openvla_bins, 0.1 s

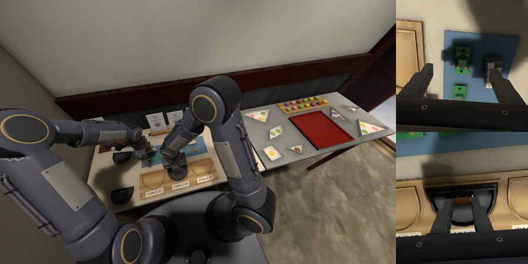R -113 196 713, 0 60 80, 97 -20 16, 27. L -284 135 738, 0 60 80, -26 -77 58, 84. Base. Camera 727, 0 -60 -80

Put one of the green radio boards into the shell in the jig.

128 130 131 128 128 128 1 128 129 129 128 128 128 101 128 128 128
